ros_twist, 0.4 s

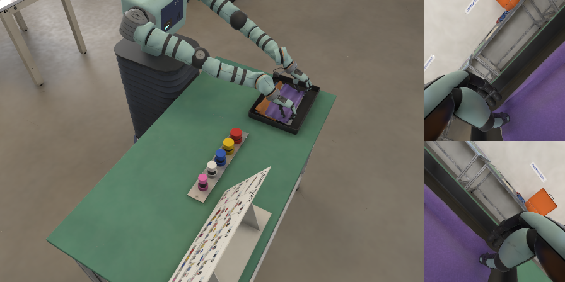R 751 -87 35, 25 0 -97, 97 -1 25, 21, tips 12 23 105, 18 56 105, 4 56 105. L 751 111 35, 26 0 -96, -96 0 -26, 22, tips 12 -22 105, 18 -56 105, 3 -57 105. Base. Camera 970 -1185 1103, -32 57 -76, 87 49 0

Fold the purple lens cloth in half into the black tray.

right_twist: {linear: {x: -0.001, y: 0.000, z: 0.015}, angular: {x: 0.00, y: 0.00, z: 0.00}}
right_gripper: {position: 0.025}
right_thumb: {thumb_x: 0.000, thumb_y: -0.003, thumb_z: -0.001}
right_index: {index_x: 0.000, index_y: 0.003, index_z: 0.000}
right_middle: {middle_x: 0.000, middle_y: 0.004, middle_z: 0.000}
left_twist: {linear: {x: -0.001, y: 0.000, z: 0.016}, angular: {x: 0.00, y: 0.00, z: 0.00}}
left_gripper: {position: 0.025}
left_thumb: {thumb_x: 0.000, thumb_y: 0.000, thumb_z: 0.000}
left_index: {index_x: 0.000, index_y: 0.000, index_z: 0.000}
left_middle: {middle_x: 0.000, middle_y: 0.000, middle_z: 0.000}
cmd_vel: {linear: {x: 0.000, y: 0.000}, angular: {z: 0.000}}
